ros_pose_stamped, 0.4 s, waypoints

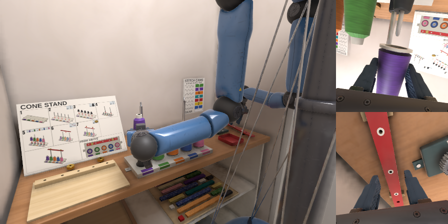R 417 -285 51, 25 -6 -97, 25 97 0, 48. L 302 442 167, 93 -33 -17, 34 94 0, 53. Base. Camera -329 697 424, 83 -51 -25, -52 -85 0
right_pose: {position: {x: 0.4171, y: -0.2848, z: 0.0513}, orientation: {x: 0.127, y: 0.984, z: -0.014, w: 0.127}}
right_gripper: {position: 0.0476}
left_pose: {position: {x: 0.3025, y: 0.4422, z: 0.1673}, orientation: {x: 0.129, y: 0.752, z: -0.111, w: 0.637}}
left_gripper: {position: 0.0528}
base: {forward: 0.0000, left: 0.0000, turn_left: 0.000}

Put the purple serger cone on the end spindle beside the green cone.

right_pose: {position: {x: 0.4168, y: -0.2849, z: 0.0511}, orientation: {x: 0.127, y: 0.984, z: -0.014, w: 0.127}}
left_pose: {position: {x: 0.3015, y: 0.4408, z: 0.1592}, orientation: {x: 0.130, y: 0.753, z: -0.112, w: 0.635}}
left_gripper: {position: 0.0428}
base: {forward: -0.0001, left: 0.0000, turn_left: 0.000}
